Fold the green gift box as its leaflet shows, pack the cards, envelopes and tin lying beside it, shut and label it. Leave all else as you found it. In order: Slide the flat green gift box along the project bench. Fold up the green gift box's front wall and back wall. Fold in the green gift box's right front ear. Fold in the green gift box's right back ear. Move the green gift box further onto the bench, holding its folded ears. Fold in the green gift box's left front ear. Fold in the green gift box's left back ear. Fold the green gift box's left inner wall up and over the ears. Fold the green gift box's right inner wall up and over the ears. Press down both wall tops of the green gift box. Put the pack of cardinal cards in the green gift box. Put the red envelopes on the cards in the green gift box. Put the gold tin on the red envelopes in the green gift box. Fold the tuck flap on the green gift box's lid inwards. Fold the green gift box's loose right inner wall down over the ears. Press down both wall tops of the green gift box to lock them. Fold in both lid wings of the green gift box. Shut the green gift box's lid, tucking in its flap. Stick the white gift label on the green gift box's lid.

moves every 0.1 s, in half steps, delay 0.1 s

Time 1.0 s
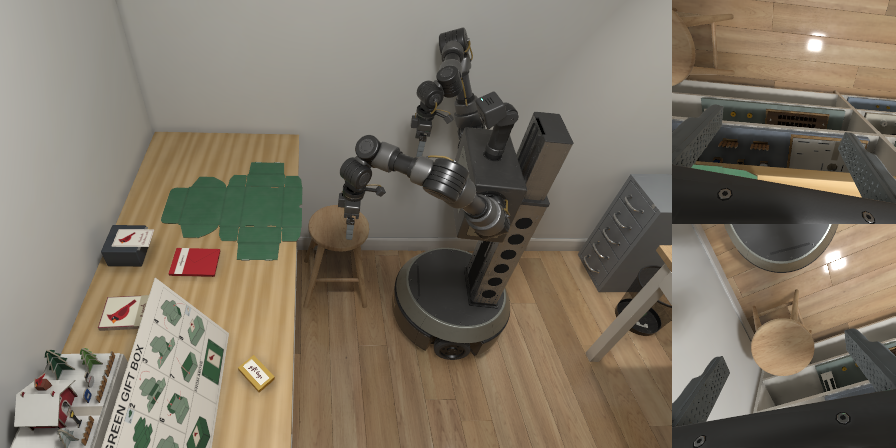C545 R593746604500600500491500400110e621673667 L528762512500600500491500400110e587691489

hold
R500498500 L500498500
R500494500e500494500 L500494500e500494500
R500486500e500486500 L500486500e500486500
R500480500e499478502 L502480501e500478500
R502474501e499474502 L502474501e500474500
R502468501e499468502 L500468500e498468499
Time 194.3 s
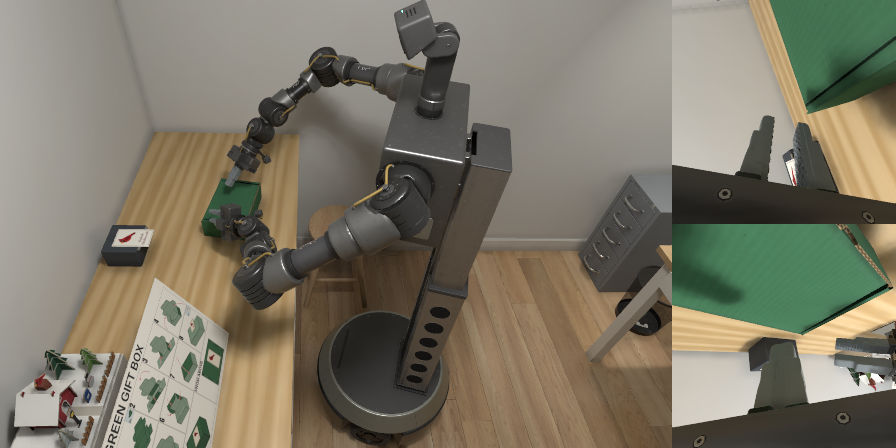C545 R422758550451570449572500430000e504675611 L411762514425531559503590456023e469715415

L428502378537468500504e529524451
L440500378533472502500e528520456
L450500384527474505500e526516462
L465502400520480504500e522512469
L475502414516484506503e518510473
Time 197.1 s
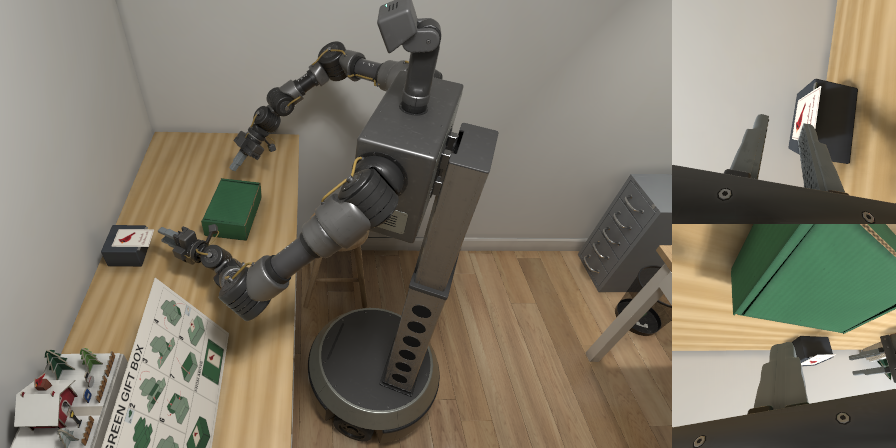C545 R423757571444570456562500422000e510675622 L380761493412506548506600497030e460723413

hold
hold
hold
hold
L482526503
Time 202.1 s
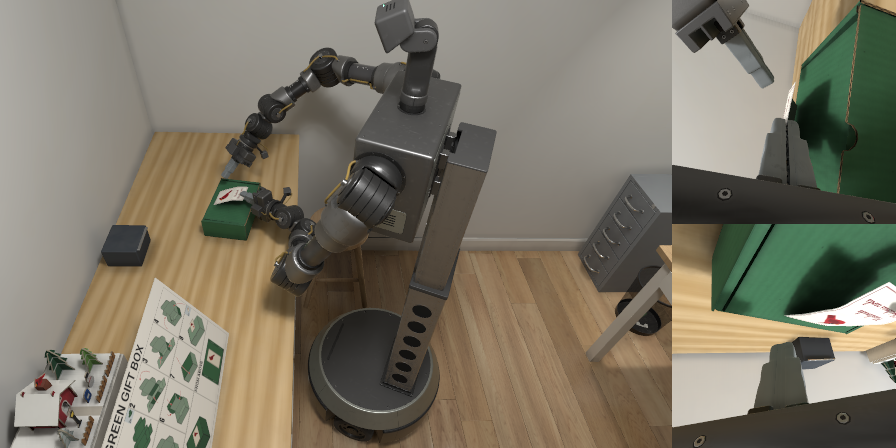C545 R416760564445571456562500421000e504677615 L434763547420511559511599495000e486744445

hold
R497508476 L503514497
R494514452 L505526497
R493518441 L504524498
R494518447 L501516498
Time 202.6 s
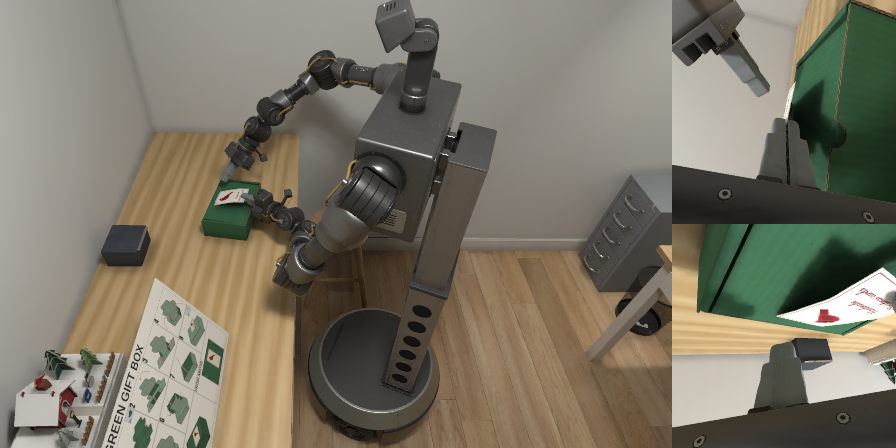C545 R415762558445571456562500421000e501680611 L435767546420511559511599495000e488744446

R496522462 L501512498
R497528479 L502510501
R499530489 L500506500
R501528490e493514483 L500502500
R501522493
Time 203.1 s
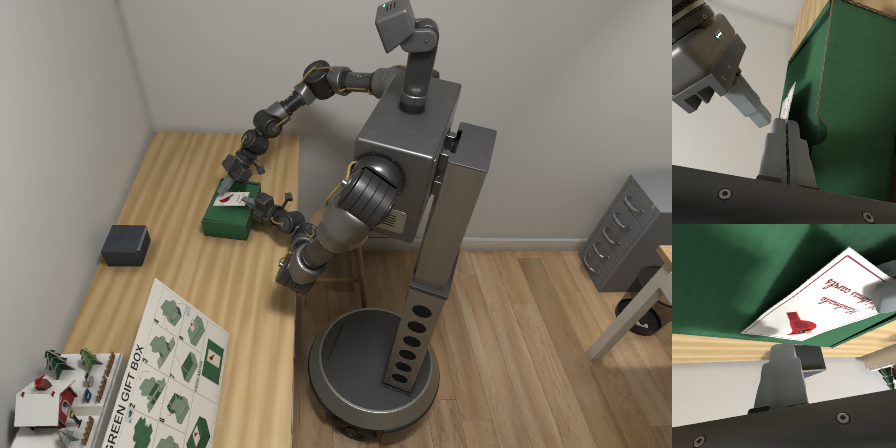C545 R414768550445571456562500421000e499685606 L435769546420511559511599495000e489745446

R500514497
R500510500
R500508500 L502500501500500500513
L502496501
R500508500 L500494500
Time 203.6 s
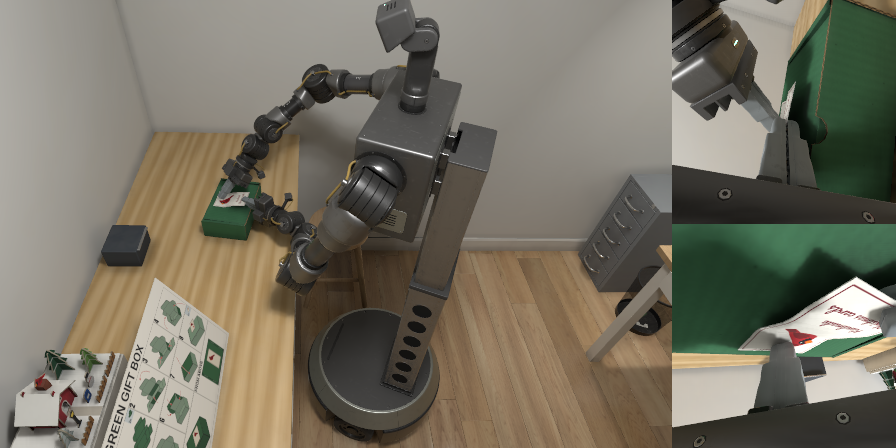C545 R414772549444570456562500421000e499687605 L435769546420511559511599495000e489745446

L500494500
L500498500
hold
L503500497
L518498486
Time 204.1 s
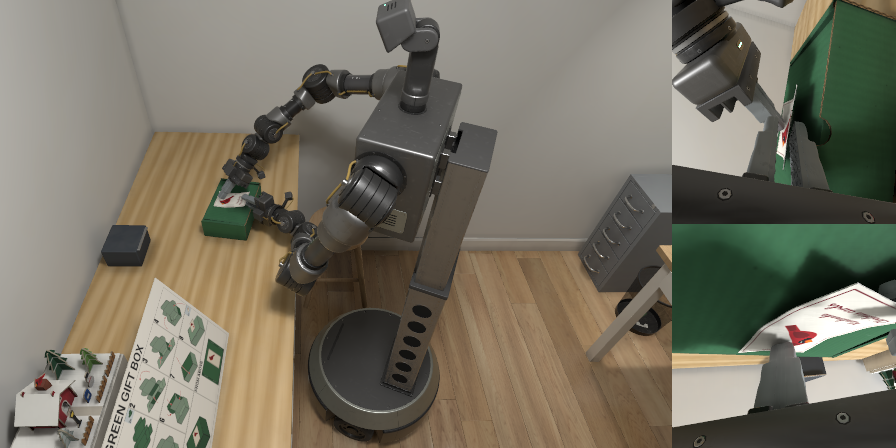C545 R414772549444570456562500421000e499687605 L435768546420511559511599495013e489745446

L532496472e505508470
L533488462e502506462
R502504501 L527480457500500500500
R511492499 L521476455
R523478499 L515474452
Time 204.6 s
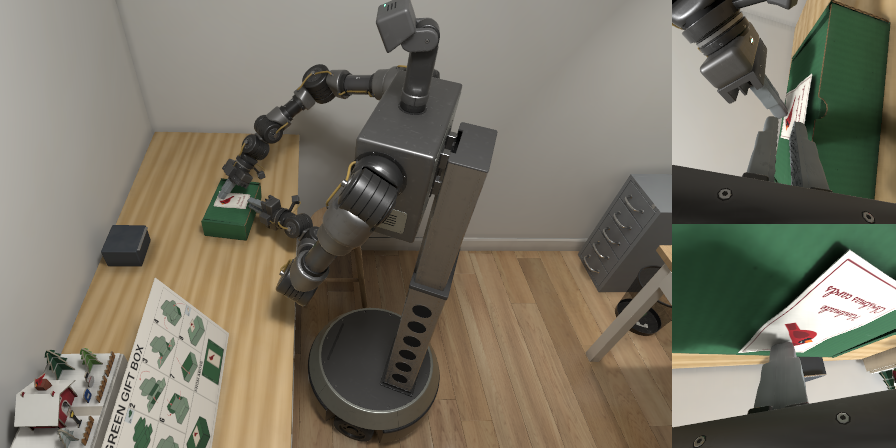C545 R414772549444571456562500421000e499687606 L443765537420512559511599495013e490746435

R541482496 L517470451
R556502494 L517472454
R542520494 L511482472
R513522498 L502494491
R499516502
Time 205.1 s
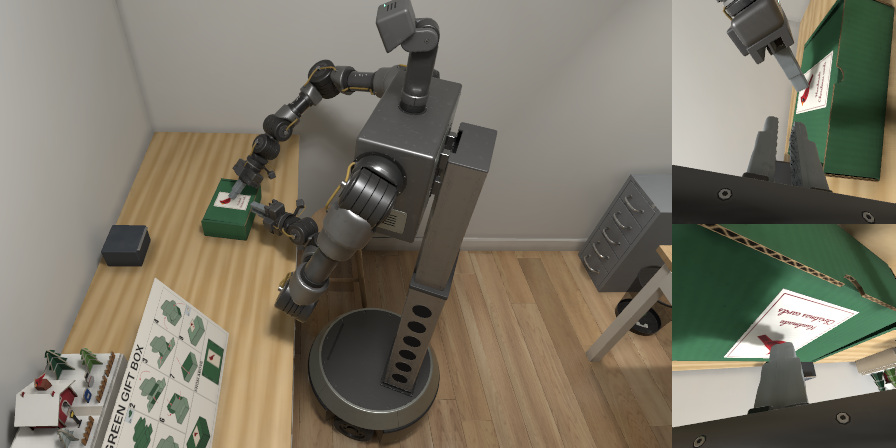C545 R424772548444571456562500421000e504687611 L447759527420512559511599495013e490746426

L497502500
hold
R503504500
R511490499
R523476499e505476518
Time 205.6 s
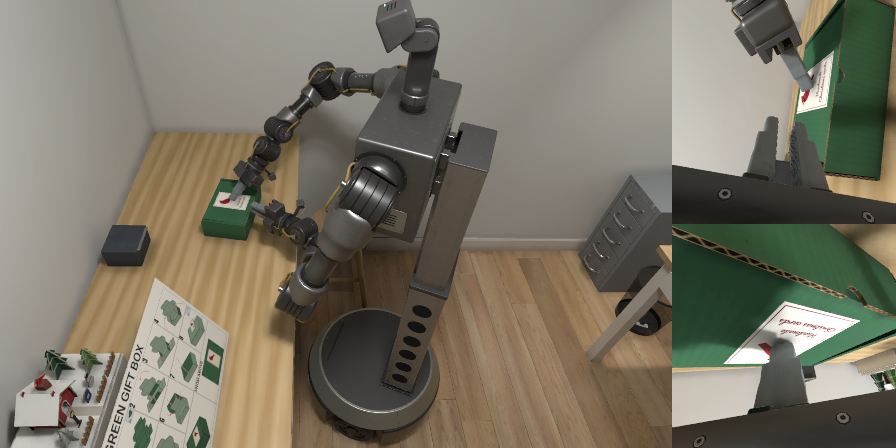C545 R424772548444571456562500421000e504687612 L446759527420511559511599495013e490746426

R541482496e514484523
R555504492e521498524
R542520494e516512512
R513522498
R499514502
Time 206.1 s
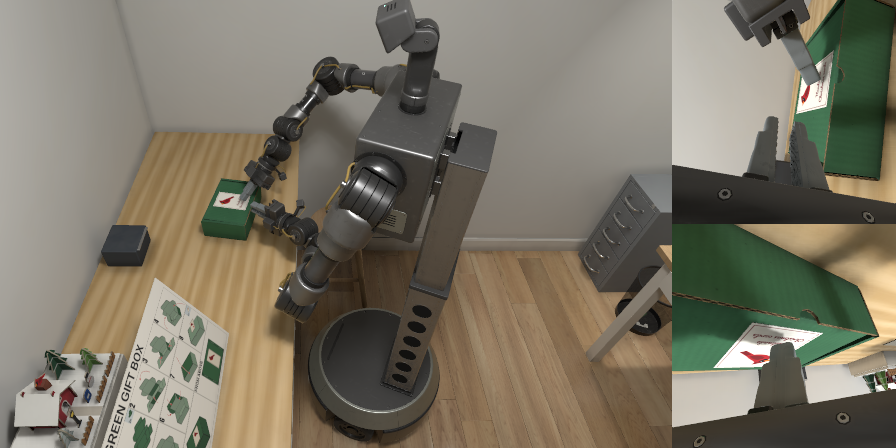C545 R434772547444571456562500421000e508686616 L446759527420511559511599495013e490746427

R498506499
hold
hold
hold
R502468510500498500510 L493480462500500500506e484490464
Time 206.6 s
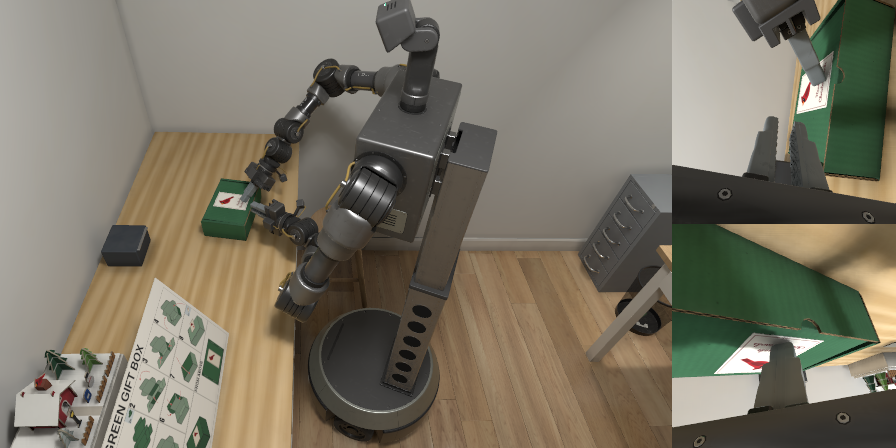C545 R434772547444571456562500421000e508687616 L446759527420511559511599495013e490746427

R504436522500498500518 L491462423500500500511e474482427
R510432546500500500500 L490452406e479478409
R518448567500500500510 L490452406500500500506e500480404
R521462582 L490452409e505474403
R521470588500500500504 L490456417
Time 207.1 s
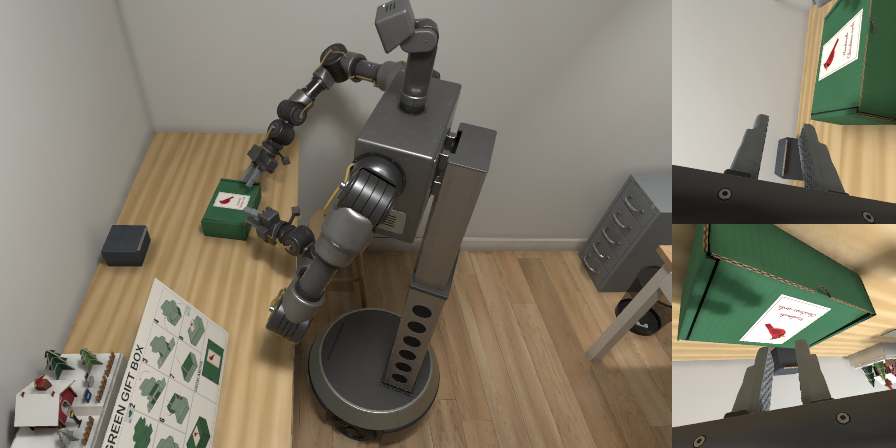C545 R437759559444571456562500422022e513677624 L444749506420512559511599495030e487742409

R523474586 L492472448
R521474585500500500504 L496492483502500501500
R520472587e552468535
R519474581
R512484550 L502500501
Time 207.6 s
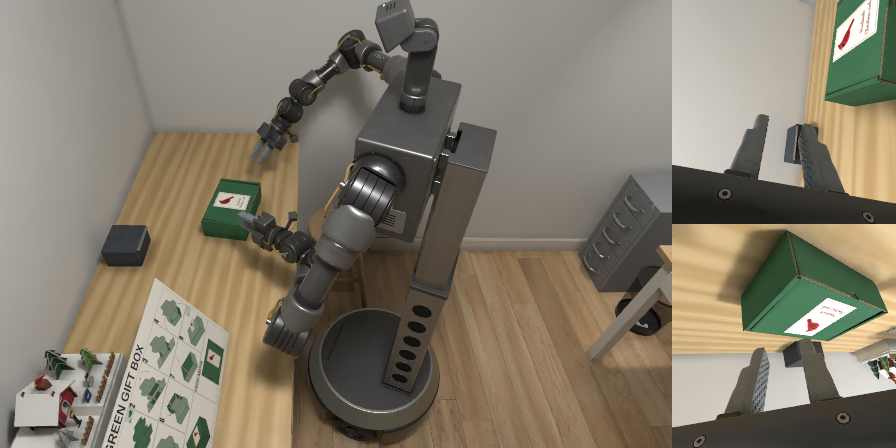C545 R443751584444571456562500422030e530668637 L443744497420511560511599495030e487737396

hold
hold
hold
hold
hold
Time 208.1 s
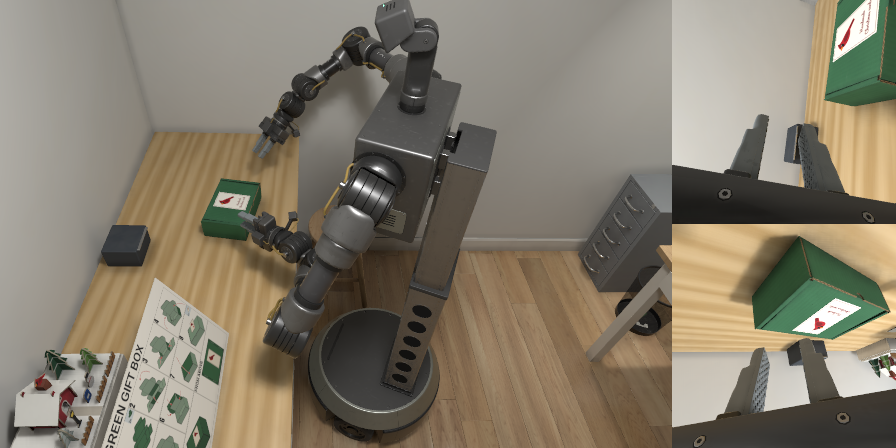C545 R443750586444571456562500422030e531667638 L443744497420511559511599495030e487737396

hold
L502500501
hold
hold
hold
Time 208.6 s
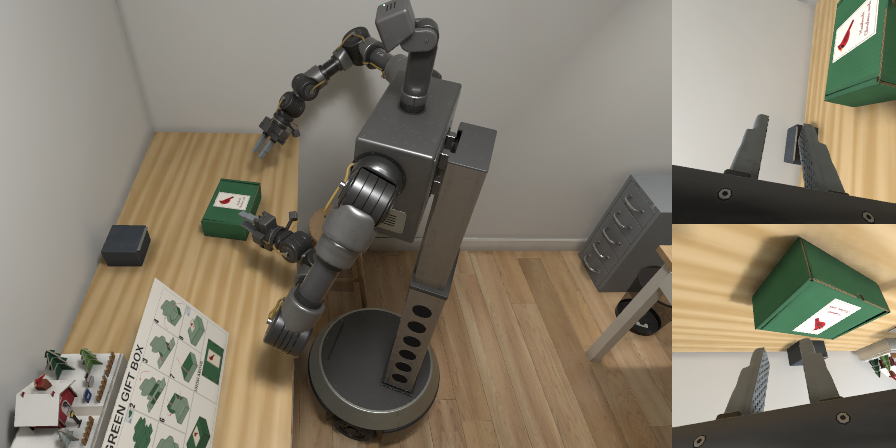C545 R443751586444571456562500422030e531667638 L443744498420511559511599495030e487738397

hold
hold
hold
hold
hold
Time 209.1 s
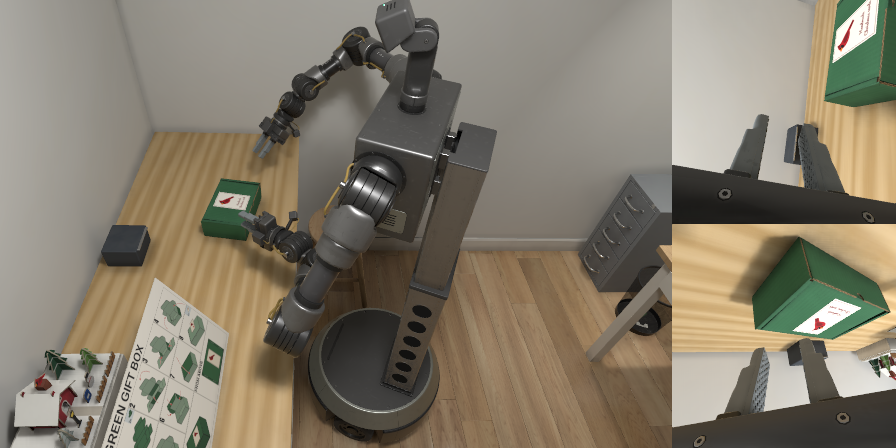C545 R443751586444571456562500422030e531667638 L443744498420511559511599495030e487738397

hold
hold
hold
hold
hold
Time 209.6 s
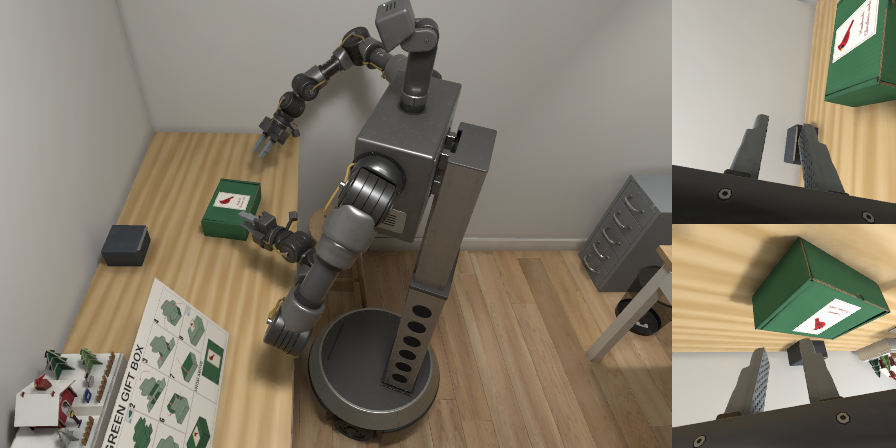C545 R443751586444571456562500422030e531667638 L443744498420511559511599495030e487738397

done
